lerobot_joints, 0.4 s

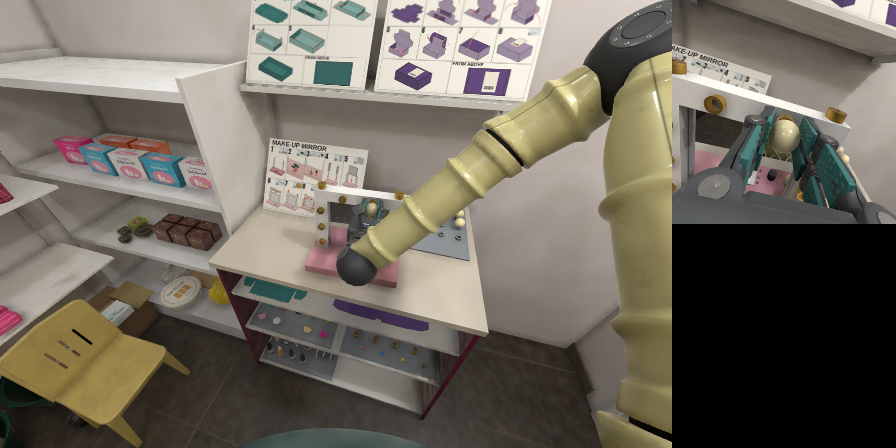R joints 125 15 40 130 23 97 141, 733 -63 246, 98 -19 -9, -19 -98 1, 32. Torso joints 677. Base. Camera 136 4 676, 78 4 -63, 5 -100 0
{"j1.pos": 124.9, "j2.pos": 15.1, "j3.pos": 39.8, "j4.pos": 129.8, "j5.pos": 23.4, "j6.pos": 96.8, "j7.pos": 141.2, "grip.pos": 28, "t1.pos": 676.6, "forward.pos": 0.0, "left.pos": 0.0, "turn_left.pos": 0.0}

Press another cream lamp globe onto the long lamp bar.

{"j1.pos": 124.9, "j2.pos": 15.0, "j3.pos": 39.9, "j4.pos": 130.0, "j5.pos": 23.5, "j6.pos": 97.0, "j7.pos": 141.3, "grip.pos": 38, "t1.pos": 676.7, "forward.pos": -0.2, "left.pos": 0.0, "turn_left.pos": 0.0}
